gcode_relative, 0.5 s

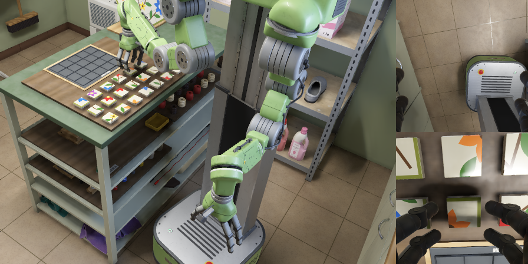R 13 -556 63, 0 0 -100, 98 18 0, 52, tips 18 -34 147, 18 34 146, -18 34 146, -18 -34 146. L 369 271 50, 0 0 -100, 0 -100 0, 126, tips 18 74 147, 18 -74 147, -18 -74 147, -18 74 147. Base. Camera 967 660 1034, -58 -48 -66, -69 72 8

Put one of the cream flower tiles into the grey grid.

T1 G91 G1 X1.6 Y0.2 Z-25.1 A0.5 B0.1 C0.5 S49.0
T1 M100 (thumb) 0.0 3.0 0.0
T1 M100 (index) 0.0 -2.3 0.0
T1 M100 (middle) 0.0 -2.3 0.0
T1 M100 (ring) 0.0 2.3 0.0
